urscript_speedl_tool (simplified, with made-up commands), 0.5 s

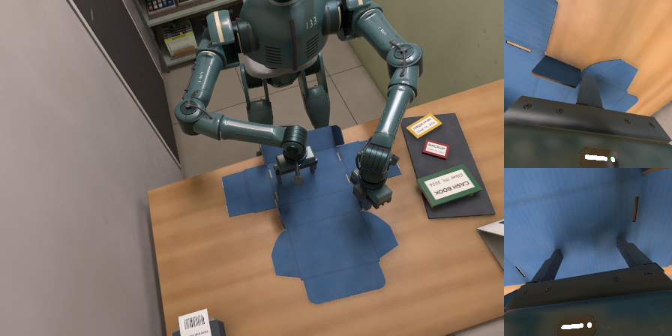R 18 956 493, 0 100 0, -96 0 -26, 100. L 213 920 364, 4 99 -17, 45 -17 -88, 0. Base. Camera 971, -11 87 48, 99 13 0

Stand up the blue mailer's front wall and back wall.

right: speedl(in_tool([0.000, 0.000, 0.000, 0.00, 0.00, 0.00]), a=5)
right: rq_move(23)
left: speedl(in_tool([0.009, -0.052, -0.065, -0.12, -0.03, 0.01]), a=5)
left: rq_move(255)
set_base([0.000, 0.000, 0.000])
